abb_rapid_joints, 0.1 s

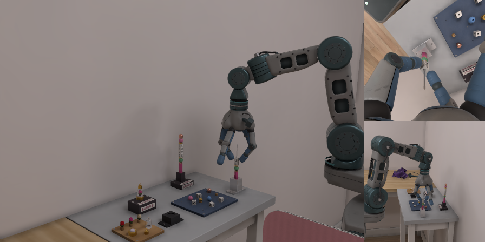R joints 15 -33 4 110 0 66 14, 534 59 122, 0 0 -100, 100 6 0, 19, tips 0 -19 158, 123 0 138, 0 19 157, -124 0 138. Torso joints 519. Camera -74 1249 521, 56 -80 -21, -82 -57 1
MoveAbsJ [15.1,-33.1,4.2,110.4,0.1,65.5,14.5], vmax, fine, tool0;
g_MoveTo 19.3;
Set_thumb [0.0,-19.5,158.1];
Set_index [123.1,0.0,138.5];
Set_middle [0.0,18.9,157.2];
Set_ring [-123.6,0.0,138.2];
Set_torso [519.2];

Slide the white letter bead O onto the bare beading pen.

MoveAbsJ [15.0,-33.0,3.7,109.6,0.1,66.7,14.0], vmax, fine, tool0;
g_MoveTo 19.6;
Set_thumb [0.0,-20.2,158.2];
Set_index [124.1,0.0,138.5];
Set_middle [0.0,19.0,157.2];
Set_ring [-123.7,0.0,137.9];
